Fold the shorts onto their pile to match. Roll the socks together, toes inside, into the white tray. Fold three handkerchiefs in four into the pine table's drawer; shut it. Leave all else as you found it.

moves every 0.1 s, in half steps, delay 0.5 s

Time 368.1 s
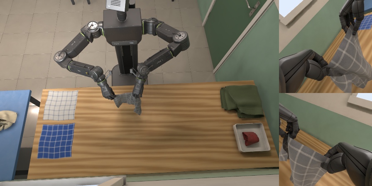C568 R459783361539592500518493402000t513537603i518548605m503547604r490542602l477544592e372760419 L496782362497600492533508594000t512460601i518453605m503453604r490456602l477455591e568724429

R501498502
hold
R503498501
hold
hold
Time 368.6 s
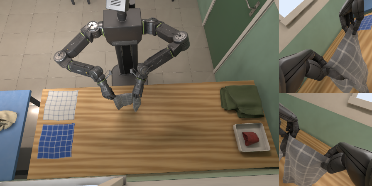C568 R459783361538592499518492402000t513537603i518548605m503547604r490542602l477544592e372760419 L496782362497600492533509594000t512460601i518453604m503453604r490456602l477455591e568724429

hold
hold
hold
hold
hold
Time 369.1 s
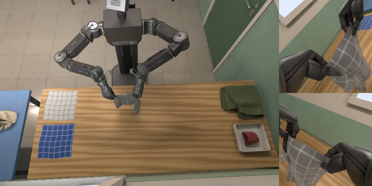C568 R459783361538592500518492402000t513537603i518548605m503547604r490542602l477544592e372760419 L496782362497600492533509594000t512460601i518453604m503453604r490456602l477455591e568724429

hold
hold
hold
hold
hold
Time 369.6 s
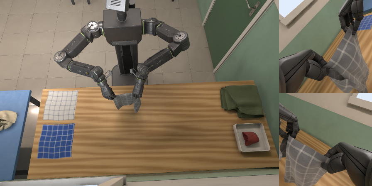C568 R459783361538592500518492402000t513537603i518548605m503547604r490542602l477544592e372760419 L496782362497600492533509594000t512460601i518453604m503453604r490456602l477455591e568724429

hold
hold
hold
hold
hold
